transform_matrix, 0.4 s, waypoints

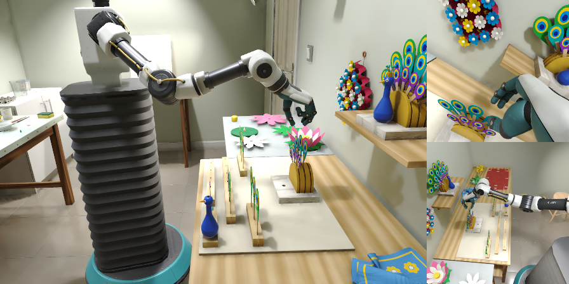R 589 -537 1040, 14 12 -98, 97 -22 11, 21, tips 15 29 124, 24 65 126, 6 64 125, -10 40 64, -21 39 59. Base. Camera 128 -1397 1332, 19 92 -35, 97 -22 -4
matrix: 0.200 0.970 0.135 0.589 0.969 -0.217 0.120 -0.537 0.146 0.107 -0.984 1.040; gripper: 0.021; thumb: 0.015 0.029 0.124; index: 0.024 0.065 0.126; middle: 0.006 0.064 0.125; ring: -0.010 0.040 0.064; little: -0.021 0.039 0.059
base: 0.000 0.000 0.000

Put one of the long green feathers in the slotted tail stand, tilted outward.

matrix: 0.191 0.968 0.161 0.525 0.927 -0.232 0.295 -0.381 0.323 0.093 -0.942 1.026; gripper: 0.020; index: 0.024 0.064 0.126; middle: 0.006 0.065 0.125; ring: -0.010 0.040 0.066
